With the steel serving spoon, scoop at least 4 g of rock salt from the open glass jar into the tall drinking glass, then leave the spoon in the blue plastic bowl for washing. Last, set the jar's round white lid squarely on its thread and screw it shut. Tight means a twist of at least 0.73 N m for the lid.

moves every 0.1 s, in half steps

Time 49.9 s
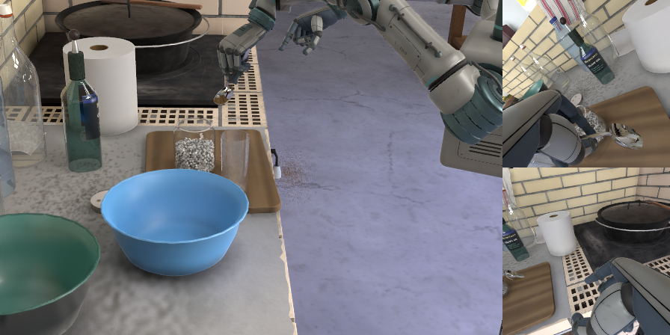C527 R535648708472573438415511552019t515528622i521595622m505529574r492526566l481529567e658613719 L494645653497600497587504548000t515460623i521449619m505470571r491479581l481469586e559583592

L487414480490534499500e502460456
L477430461490534499500e494464443
L466454437490534499500e484468425
L457474419490532499500e478476412
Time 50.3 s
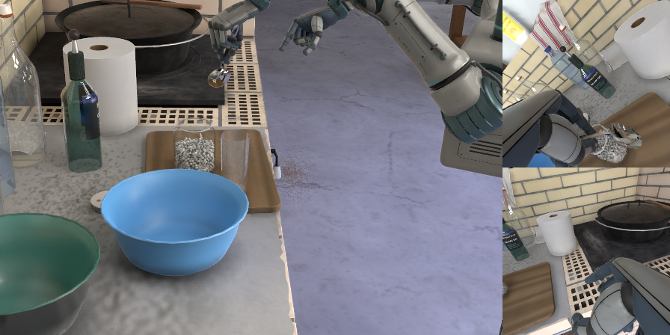C527 R535648709472573438415511552019t515528622i521595622m505529574r492526566l481529567e658613719 L488632642496599490597506524000t515460623i521449619m505470571r491480580l481469586e558575579

L452492409492528497500i499504499m501501505l503501497e476484408
L452506409492526497500i499506498m501502507e478494410
L453508413492524499500i499507497e479502414
L460508424494520499500t499493498i500504499e484508425
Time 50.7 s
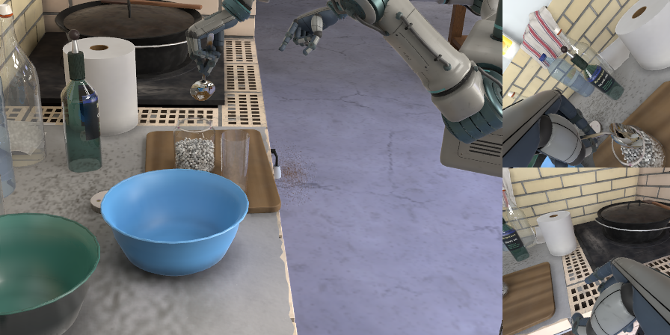C527 R535648709472573438415511552019t515528622i521595622m505529574r492526566l481529567e658613719 L478633623495599485600506504000t516461623i521451619m506471572r491480580l481469585e553574560

L471506446496514499500t498492497i500502499e491508448
L484502468498508500500t497491497i500502499m499501508e496504471
Le498502488
hold
